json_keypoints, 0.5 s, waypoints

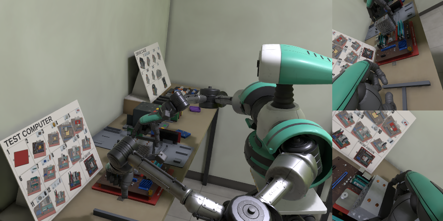R 495 -175 965, 7 -2 -100, 96 -27 8, 61, tips 15 -5 124, 14 98 125, 6 44 74, -10 41 64, -21 39 59. L 526 195 966, -1 0 -100, -18 98 0, 8, tips 17 -31 106, 18 -64 108, 6 -44 74, -10 -40 66, -22 -39 60. Base. Camera 434 1057 1565, -1 -94 -35, -99 -3 10
{"right": {"points": [486.6, -172.0, 1084.8, 456.7, -163.8, 962.1, 534.2, -185.2, 968.3], "thumb": [14.8, -4.7, 124.3], "index": [14.4, 98.0, 125.2], "middle": [6.2, 43.8, 73.9], "ring": [-10.1, 40.7, 63.8], "little": [-21.4, 39.0, 59.0]}, "left": {"points": [526.7, 195.0, 1085.8, 523.6, 208.7, 965.8, 528.6, 180.9, 965.8], "thumb": [17.4, -30.5, 106.5], "index": [17.8, -64.0, 107.7], "middle": [6.3, -43.6, 74.1], "ring": [-9.8, -40.3, 66.0], "little": [-21.7, -38.9, 59.9]}, "base": [0.0, 0.0, 0.000]}

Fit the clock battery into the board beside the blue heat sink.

{"right": {"points": [486.2, -171.5, 1105.6, 456.6, -163.4, 982.8, 533.7, -184.7, 989.0], "thumb": [14.9, -4.6, 124.4], "index": [14.5, 98.0, 125.2], "middle": [6.2, 44.0, 74.0], "ring": [-10.1, 40.7, 65.8], "little": [-21.7, 39.1, 58.4]}, "left": {"points": [526.7, 194.9, 1085.6, 523.6, 208.6, 965.6, 528.6, 180.7, 965.7], "thumb": [16.9, -30.1, 106.5], "index": [17.8, -64.1, 108.0], "middle": [6.3, -43.9, 73.7], "ring": [-9.8, -40.5, 65.6], "little": [-21.4, -39.4, 59.5]}, "base": [0.1, 0.1, 0.000]}
